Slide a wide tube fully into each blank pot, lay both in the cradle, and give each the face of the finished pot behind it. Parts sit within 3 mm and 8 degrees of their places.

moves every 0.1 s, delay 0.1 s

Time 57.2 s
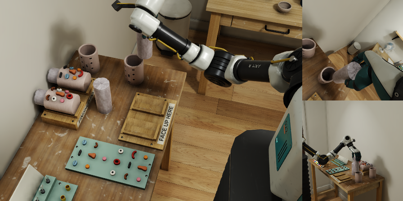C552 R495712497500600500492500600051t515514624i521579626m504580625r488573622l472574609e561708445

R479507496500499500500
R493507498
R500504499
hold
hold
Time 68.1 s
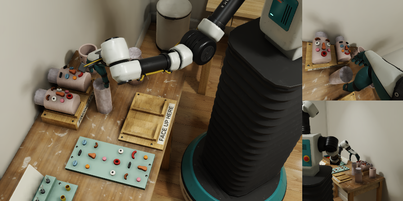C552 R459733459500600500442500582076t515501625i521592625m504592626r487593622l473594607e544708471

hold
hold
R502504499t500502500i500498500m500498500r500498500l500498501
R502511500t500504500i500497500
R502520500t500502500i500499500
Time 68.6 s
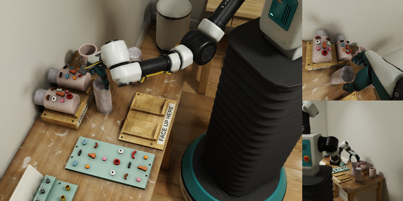C552 R459736459500600500442500582074t515502625i521591625m504591626r488592622l473593608e544709471

R501525501t500505500i500496500m500498499
R502524501t500499500i500501500m500500499
R501516500i500501500m500501500
R501506500
hold
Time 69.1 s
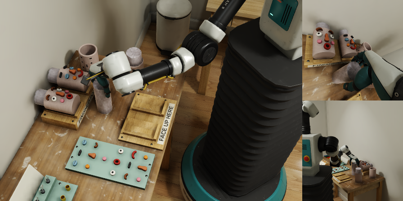C552 R459747459500600500442500582071t515504625i521590625m504590625r488591622l473592608e546712472

R502498500
Rt500503500i500494500m500494500r500495500l500495501
Rt500509500i500488500m500488500r500488500l500488501
Rt500509500i500488500m500488500r500488500l500487500
Rt500509500i500490500m500489500r500489500l500491500
Rt500497500i500501500m500499500r500495500
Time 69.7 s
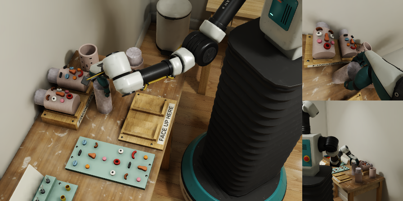C552 R459747459500600500442500582055t515510625i521580626m504580625r488581622l473580609e546712473

Rt501506499i500497499m500500499r500497500
Rt501517498i499493499m500498499
Rt501523497i499488498m500495499
Rm500494499
R501492500t501522496i500483497m500490498r500496500l500496500
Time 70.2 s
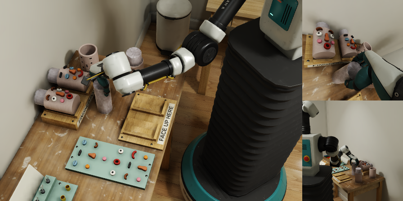C552 R459747459500600500442500582051t515513624i521579625m504579625r488575622l473576609e546712473

R501485500m501489498r500495500
R499472503
R497461507t501523497i499485498m500491499
R493453512500501500500
R490450515
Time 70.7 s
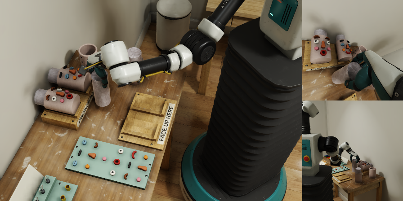C552 R458734461500600500442500582050t515512624i521577625m504578626r488570622l473572610e544710472

R489448517500501499500
R489448518
R489452522
R489458528
R487465536
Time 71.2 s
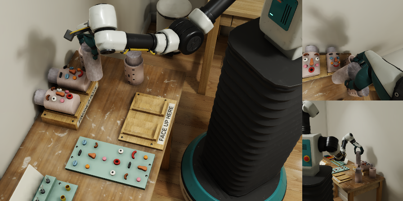C552 R452709472501600500443500583050t515512625i521577626m503578626r488570622l473572610e533700475

R486473541
R487486545
R489498546
R491512546
R492520544500499501500
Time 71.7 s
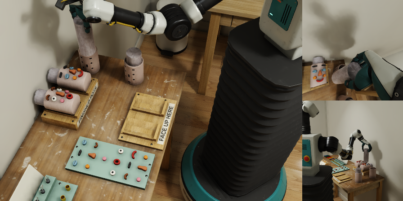C552 R444702494501600500443501582050t515512625i521577626m503578626r488570622l473572610e524697488

R493526540
R495524533
R498520521501500501500
R500513509
R501506501
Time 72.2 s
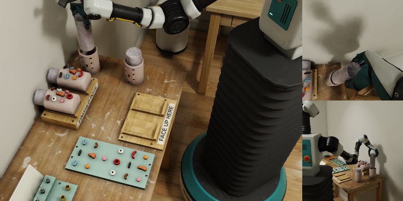C552 R441715511500600500443500582050t515512625i521577626m503578626r488570622l473572610e525704504

hold
hold
hold
hold
R502498501
hold
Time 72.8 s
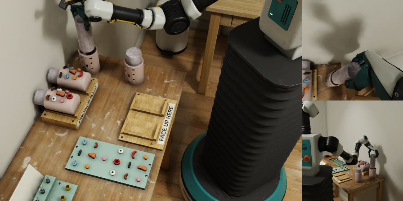C552 R441716511500600500443499582050t515512625i521577626m503578626r488570622l473572610e526705505

R501498500
R501500500
R501504500
R502511500
R502519500
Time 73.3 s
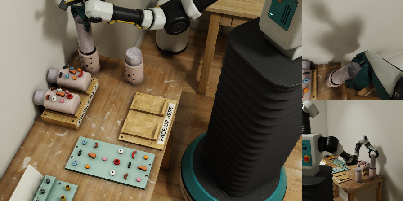C552 R441718512500600500443499582050t515512625i521577626m503578626r488570622l473572610e526705505

R502528499
R502535499
R502539499
R501538500
R501530500
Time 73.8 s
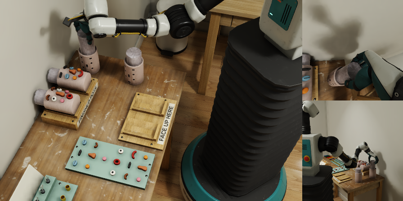C552 R441735512500600500443500582050t515512625i521577626m503578626r488570622l473572610e530711507

R502522500
R502512499
R502506499t501518497i500489498m501493498
R501501500t500506500i500496500m500498500
Rt500499500i500501500m500501500r500501500l500501500
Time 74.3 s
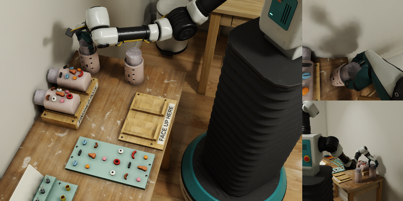C552 R441745512500600500443500582051t515512624i521577626m504578626r488570622l473572610e533714507

Rt500497500i500503500m500503500r500504500l500504500
Rt500496500i500505500m500505500r500506500l500506500
Rt500486499i500517499m500517499r500522500l500520498
Rt500486499i500517499m500517499l500521496
Rt500491500i500512500r500517499
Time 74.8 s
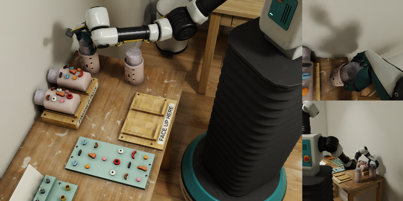C552 R441745512500600500443500582074t515501624i522590626m504590626r487586623l472589609e533714507

Rm500504500r500508499l500505498
Rt500501500
hold
R501501499
R502505499
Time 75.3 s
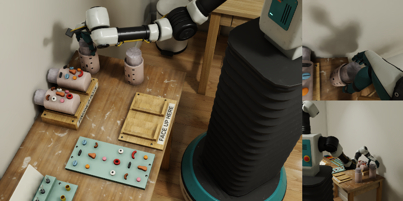C552 R441745512500600500443499582086t515496624i522598626m504598625r487597621l472598606e533714507

R502511499
R502514499
R502512499
R502508499
R502503499
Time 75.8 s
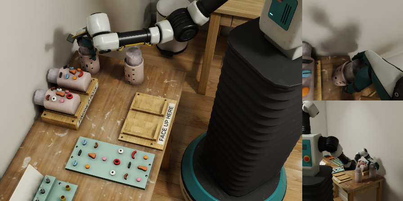C552 R441751511500600500443499582086t515496624i522598626m504598625r487598621l472598606e534715507

hold
hold
Rt500508501i499495500m500494500r500494500l500495502
Rt500514501i499489500m500488500r500488500l500490503
Rt500513500i500490500m500488500r500488500l500491503
Rt500498500i500496500m500490500r500495500l500492501
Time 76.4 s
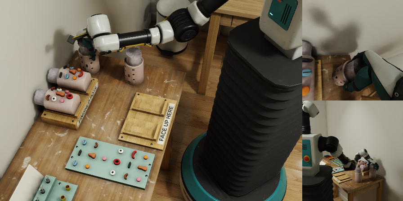C552 R441752511500600500443500582072t515504625i521591626m504591625r487589621l472590608e535715507

Rt500506500i500499500m501499500r500501500l500501500
Rt501518500i500495500m501498499r500502500
Rt501527499i500492501m500498500l500503500
R501496500t501524499i499491501m500495500
R501494500500499500500t501522498i499487500m500490499r500498500l501497500
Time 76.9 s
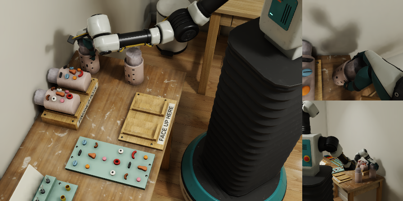C552 R441752511500600500443500582070t515507625i521592626m504592626r487587621l472590609e535715507

R501495500500493500500i499485500
R501495500500486500500m501489499
R502496500500482500500t501522498
R502496500500482500500
R501497500500482500500
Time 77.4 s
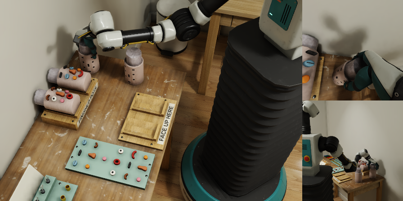C552 R441752511500600500427500569070t515506625i521591626m504591625r487586621l473587609e537718510

R501496500500482500500
R501496500500482501500
R501497499499482501500
R502497500500482500500
R502497500500483500500
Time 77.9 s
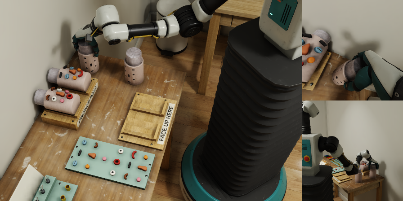C552 R441752511500600500409500541070t515506625i521591626m504591625r487586621l473587609e540720519

R501497500500483500500
R501497499500482500500
R501497499500482500500
R502496500500483500500
R502497500500483500500
